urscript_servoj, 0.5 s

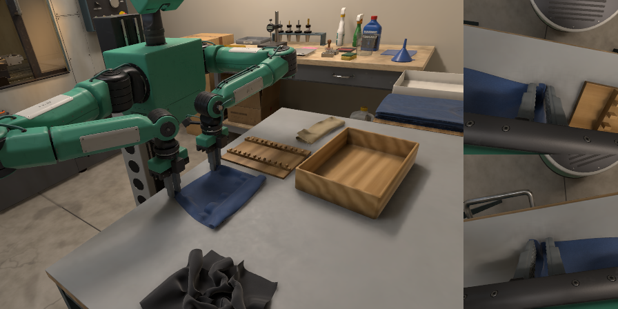R joints 83 84 -92 143 -97 86 -114, 335 -339 14, -1 -1 -100, 11 99 -1, 16. L joints 92 -6 -98 103 90 -81 102, 372 -167 13, 0 -1 -100, 11 99 -1, 15. Torso joints 501. Base. Camera 858 -877 514, -45 76 -48, 87 48 -6
servoj([1.4543, 1.4644, -1.5982, 2.5036, -1.6927, 1.5041, -1.9904]) # right
rq_move(218) # right
servoj([1.6142, -0.1005, -1.7046, 1.7942, 1.5761, -1.4155, 1.7804]) # left
rq_move(221) # left
set_torso([0.501])
set_base([0.000, 0.000, 0.0000])

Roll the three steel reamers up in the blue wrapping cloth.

servoj([1.4479, 1.4398, -1.5999, 2.5056, -1.6966, 1.5057, -1.9634]) # right
rq_move(235) # right
servoj([1.6103, -0.1192, -1.7064, 1.7729, 1.5789, -1.4197, 1.7776]) # left
rq_move(238) # left
